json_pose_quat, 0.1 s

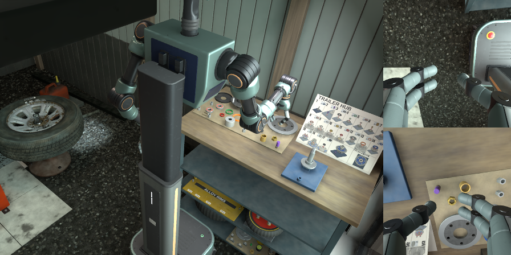R 524 -258 1038, 0 0 -100, 5 100 0, 32, tips 0 -25 145, 12 24 146, -12 24 146. L 106 332 717, -2 12 -99, -8 -99 -12, 29, tips 0 24 145, 12 -23 147, -12 -23 147. Base. Camera -853 -709 2028, 63 47 -62, 63 -78 6
{"right": {"position": [0.524, -0.258, 1.038], "rotation": [0.002, -0.023, -1.000, 0.000], "gripper": 0.032, "thumb": [0.000, -0.025, 0.145], "index": [0.012, 0.024, 0.146], "middle": [-0.012, 0.024, 0.146]}, "left": {"position": [0.106, 0.332, 0.717], "rotation": [0.059, -0.997, 0.041, 0.012], "gripper": 0.029, "thumb": [0.000, 0.024, 0.145], "index": [0.012, -0.023, 0.147], "middle": [-0.012, -0.023, 0.147]}, "base": [0.000, 0.000, 0.000]}

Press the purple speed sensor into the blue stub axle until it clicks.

{"right": {"position": [0.523, -0.258, 1.038], "rotation": [0.001, -0.023, -1.000, -0.001]}, "left": {"position": [0.105, 0.332, 0.717], "rotation": [0.061, -0.997, 0.041, 0.011], "gripper": 0.030, "thumb": [0.000, 0.024, 0.146]}, "base": [0.024, 0.038, 0.010]}
